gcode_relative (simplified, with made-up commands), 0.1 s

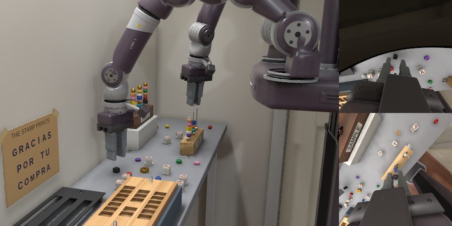R 332 -89 159, 9 -10 -99, -73 -68 1, 17. L 509 196 56, 0 -1 -100, -44 -90 1, 26. Base. Camera 182 1201 424, 17 -96 -23, -98 -18 2

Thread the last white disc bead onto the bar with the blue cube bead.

T1 G91 G1 X-1.0 Y-0.1 Z-5.0 A0.0 B0.0 C0.0 S13.4
